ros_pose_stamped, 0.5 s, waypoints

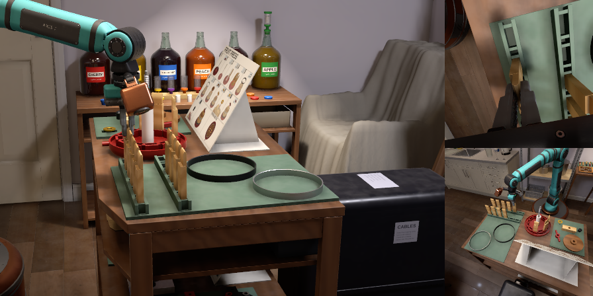R 556 -425 136, 0 0 -100, 99 -13 0, 7. Camera 155 -1996 594, 37 88 -30, 92 -39 1
pose: {position: {x: 0.5556, y: -0.4253, z: 0.1361}, orientation: {x: -0.753, y: -0.658, z: 0.001, w: 0.000}}
gripper: {position: 0.0067}

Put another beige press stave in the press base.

pose: {position: {x: 0.5628, y: -0.3968, z: 0.1937}, orientation: {x: -0.779, y: -0.627, z: -0.004, w: 0.000}}
gripper: {position: 0.0000}
